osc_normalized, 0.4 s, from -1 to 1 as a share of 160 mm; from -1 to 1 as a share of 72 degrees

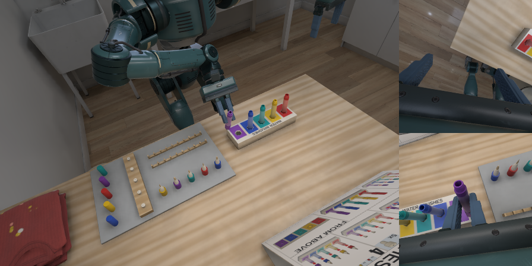R 447 -161 115, 67 -22 -71, -29 -96 1, 15. L 463 278 244, 0 0 -100, 0 -100 0, 110. Base. Camera 829 -492 640, -57 32 -75, 62 77 -14

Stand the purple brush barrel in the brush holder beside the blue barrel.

[0.076, 0.135, -0.064, -0.040, -0.171, -0.002, 0.85, 0.000, 0.000, 0.000, 0.000, 0.000, 0.000, -1.00, 0.000, 0.000, 0.000]
